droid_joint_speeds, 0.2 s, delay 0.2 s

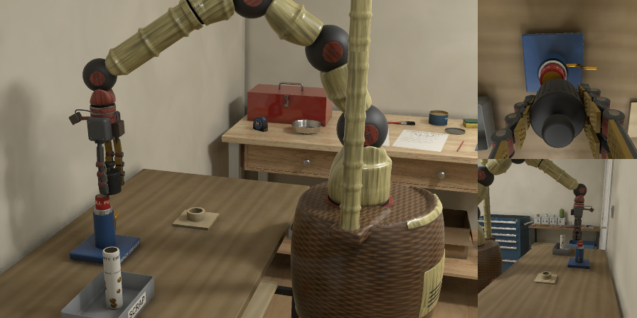R joints -35 25 20 78 0 58 -163, 562 377 1050, -2 -2 -100, 32 -95 1, 54. Torso joints 257. Camera -572 1493 1628, 52 -79 -31, -83 -55 0

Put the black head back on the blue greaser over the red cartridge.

[0.01, 0.01, 0.00, -0.01, 0.02, 0.02, -0.01, 0.65, 0.000]
